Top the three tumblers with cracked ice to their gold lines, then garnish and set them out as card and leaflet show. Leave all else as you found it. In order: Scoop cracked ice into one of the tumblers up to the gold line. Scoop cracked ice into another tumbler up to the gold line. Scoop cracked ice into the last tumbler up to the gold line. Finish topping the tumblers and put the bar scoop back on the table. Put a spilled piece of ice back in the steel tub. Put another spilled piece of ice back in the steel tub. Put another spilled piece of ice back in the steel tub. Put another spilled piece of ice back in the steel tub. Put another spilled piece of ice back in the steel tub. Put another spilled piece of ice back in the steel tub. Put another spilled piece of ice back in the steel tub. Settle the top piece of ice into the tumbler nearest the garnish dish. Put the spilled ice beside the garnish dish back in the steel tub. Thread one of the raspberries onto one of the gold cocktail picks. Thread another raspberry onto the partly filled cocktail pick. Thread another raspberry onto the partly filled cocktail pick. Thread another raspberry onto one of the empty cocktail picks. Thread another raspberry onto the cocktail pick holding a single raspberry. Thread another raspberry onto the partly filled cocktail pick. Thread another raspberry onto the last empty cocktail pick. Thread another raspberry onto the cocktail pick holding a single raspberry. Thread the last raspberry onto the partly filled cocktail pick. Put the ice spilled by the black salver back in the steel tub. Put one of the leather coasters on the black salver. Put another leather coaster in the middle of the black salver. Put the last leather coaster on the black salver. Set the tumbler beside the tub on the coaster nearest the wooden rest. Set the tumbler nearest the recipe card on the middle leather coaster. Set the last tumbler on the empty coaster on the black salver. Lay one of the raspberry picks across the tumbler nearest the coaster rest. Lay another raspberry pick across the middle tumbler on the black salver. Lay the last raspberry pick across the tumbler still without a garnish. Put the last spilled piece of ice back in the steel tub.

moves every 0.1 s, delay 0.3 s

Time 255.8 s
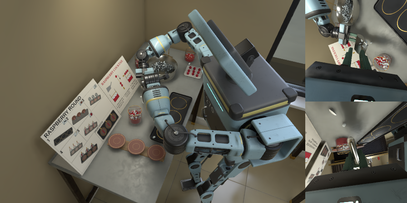C547 R491749505511555418599499513015e552685567 L495715483491571570509571430022e523685371

L505508495501492492500
L506510494502490490504
L506511493502489489500
L506511494501489489500
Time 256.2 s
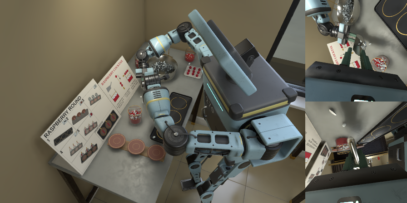C547 R491749505511555418599499513015e552685567 L496717482491570571517571432026e523685370

L505511498501492492500
L503512503501495495500
L500513508501497497500
L499513512
